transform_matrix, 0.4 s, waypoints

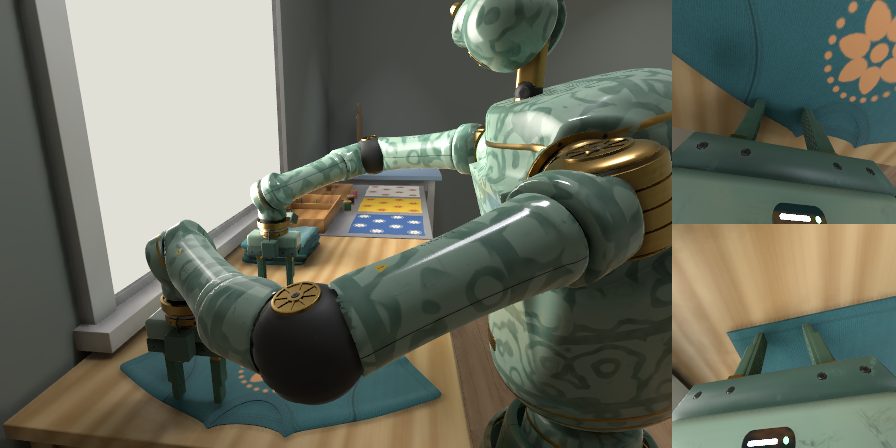R 595 -198 22, 0 -1 -100, -100 1 0, 51. L 600 186 22, 1 -1 -100, -100 0 -1, 51. Base. Camera 320 683 419, 15 -95 -27, -99 -15 -1
right matrix: -0.006 -1.000 0.002 0.595 -1.000 0.006 -0.008 -0.198 0.008 -0.002 -1.000 0.022; gripper: 0.051
left matrix: -0.002 -1.000 0.008 0.600 -1.000 0.002 -0.012 0.186 0.012 -0.008 -1.000 0.022; gripper: 0.051
base: 0.000 0.000 0.000

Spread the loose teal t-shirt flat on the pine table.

right matrix: -0.006 -1.000 0.002 0.596 -1.000 0.006 -0.008 -0.198 0.008 -0.002 -1.000 0.017
left matrix: -0.003 -1.000 0.008 0.599 -1.000 0.003 -0.013 0.186 0.013 -0.008 -1.000 0.016
